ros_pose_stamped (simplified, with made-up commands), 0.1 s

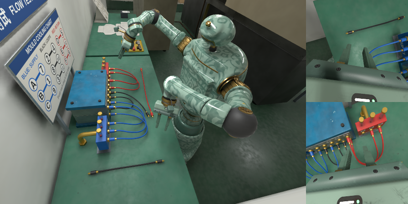R 526 -310 299, 44 -14 -88, -29 -96 1, 33. L 446 228 206, 29 37 -88, 78 -62 0, 34. Base. Camera 665 544 790, -30 -61 -74, -93 35 9
right_pose: {position: {x: 0.5260, y: -0.3099, z: 0.2988}, orientation: {x: 0.960, y: -0.141, z: 0.237, w: 0.039}}
right_gripper: {position: 0.0335}
left_pose: {position: {x: 0.4458, y: 0.2283, z: 0.2062}, orientation: {x: -0.875, y: -0.420, z: -0.216, w: 0.106}}
left_gripper: {position: 0.0335}
base: {forward: 0.0000, left: 0.0000, turn_left: 0.000}

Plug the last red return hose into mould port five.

right_pose: {position: {x: 0.5263, y: -0.3098, z: 0.2986}, orientation: {x: 0.960, y: -0.141, z: 0.237, w: 0.039}}
left_pose: {position: {x: 0.4459, y: 0.2284, z: 0.2061}, orientation: {x: -0.875, y: -0.420, z: -0.216, w: 0.106}}
base: {forward: 0.0058, left: 0.0053, turn_left: -0.032}
